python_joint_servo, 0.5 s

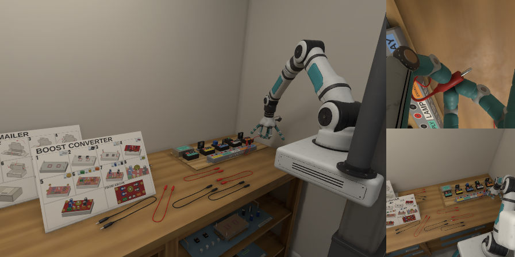R joints 33 42 94 -3 40 -143, 551 -331 139, 3 -6 -100, -38 92 -7, 11, tips 0 -13 133, 102 -33 138, 8 11 132, -8 12 132, -103 -34 137. Torso joints 814. Base. Camera -198 864 570, 76 -59 -28, -60 -80 4
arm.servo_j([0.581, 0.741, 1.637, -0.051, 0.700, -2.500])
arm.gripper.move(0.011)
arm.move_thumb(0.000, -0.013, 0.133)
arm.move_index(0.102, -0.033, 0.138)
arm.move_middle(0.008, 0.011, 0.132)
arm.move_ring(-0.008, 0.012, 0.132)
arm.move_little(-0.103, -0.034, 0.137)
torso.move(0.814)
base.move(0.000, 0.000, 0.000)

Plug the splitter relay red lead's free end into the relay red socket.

arm.servo_j([0.384, 0.854, 1.569, -0.134, 0.615, -2.188])
arm.gripper.move(0.000)
arm.move_thumb(0.000, -0.010, 0.131)
arm.move_middle(0.008, 0.009, 0.131)
arm.move_ring(-0.007, 0.010, 0.131)
